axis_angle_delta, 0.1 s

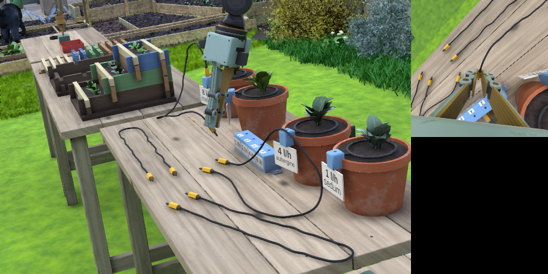R 888 -37 110, 33 1 -94, -73 -64 -26, 13. Base. Camera 1407 1618 686, -27 -90 -34, -94 32 -12

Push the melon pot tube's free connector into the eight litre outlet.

position: -1.2 1.0 0.2; rotation: -0.50 -0.27 0.82 9.0; gripper: 0.0
base: 0.0 0.0 0.0
